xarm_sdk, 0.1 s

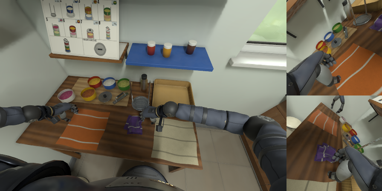R 428 25 105, 0 -1 -100, 29 96 -1, 44, tips 15 18 124, 21 77 125, 4 78 125, -12 79 122, -27 80 109. L 386 487 132, 0 0 -100, -98 20 0, 42, tips 15 -18 124, 21 -75 125, 4 -76 126, -12 -76 122, -27 -78 110. Base. Head 8 52. Camera 125 11 751, 61 9 -79, 14 -99 0
right.set_servo_cartesian([427.7, 24.6, 104.7, -179.7, 0.2, 163.2])
right.set_gripper_position(388)
right.move_thumb(15.0, 18.3, 124.4)
right.move_index(20.9, 76.7, 125.3)
right.move_middle(4.0, 77.5, 125.3)
right.move_ring(-12.4, 78.5, 122.1)
right.move_little(-27.5, 80.0, 109.2)
left.set_servo_cartesian([385.6, 486.8, 132.2, 180.0, 0.2, -101.6])
left.set_gripper_position(372)
left.move_thumb(14.8, -18.3, 124.5)
left.move_index(21.0, -75.0, 125.4)
left.move_middle(3.8, -75.6, 125.6)
left.move_ring(-12.5, -75.9, 121.8)
left.move_little(-27.4, -77.9, 109.7)
base.move(0.0, 0.0, 0.0)
head.move(8.0, 52.0)

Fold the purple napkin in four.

right.set_servo_cartesian([429.8, 53.3, 90.6, -179.7, 0.2, 170.7])
right.set_gripper_position(391)
right.move_thumb(15.1, 16.6, 124.3)
right.move_index(21.0, 76.9, 125.9)
right.move_middle(4.0, 77.4, 125.3)
right.move_ring(-12.4, 76.9, 122.1)
right.move_little(-27.4, 79.8, 109.2)
left.set_servo_cartesian([385.5, 486.8, 132.2, 180.0, 0.1, -101.6])
left.set_gripper_position(373)
left.move_thumb(14.9, -18.1, 124.6)
left.move_index(21.0, -75.1, 125.4)
left.move_middle(3.8, -75.6, 125.5)
left.move_ring(-12.5, -76.1, 121.8)
left.move_little(-27.3, -78.1, 109.7)
base.move(-0.1, 0.0, 0.0)
head.move(8.2, 52.0)
